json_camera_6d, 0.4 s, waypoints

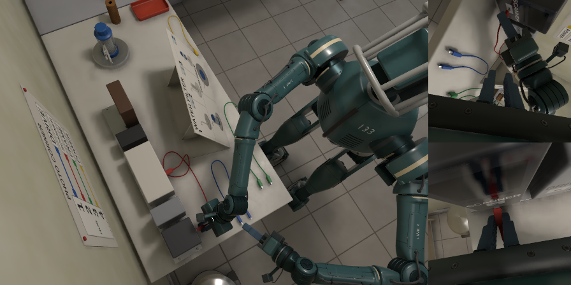R -39 295 1044, -50 51 70, -48 -83 27, 12. L 110 278 965, -69 -42 59, -40 -45 -80, 16. Base. Camera 1134, 7 -34 -94
{"right": {"position": [-0.039, 0.295, 1.044], "rotation": [-0.721, 0.206, -0.662, -0.485, -0.832, 0.269], "gripper": 0.012}, "left": {"position": [0.110, 0.278, 0.965], "rotation": [-0.600, 0.787, -0.140, -0.403, -0.449, -0.797], "gripper": 0.016}, "base": [0.000, 0.000, 0.000]}

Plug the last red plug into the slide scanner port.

{"right": {"position": [-0.046, 0.299, 1.043], "rotation": [-0.721, 0.212, -0.659, -0.485, -0.834, 0.263], "gripper": 0.000}, "left": {"position": [0.110, 0.278, 0.965], "rotation": [-0.597, 0.791, -0.134, -0.412, -0.445, -0.795], "gripper": 0.016}, "base": [0.000, 0.000, 0.001]}
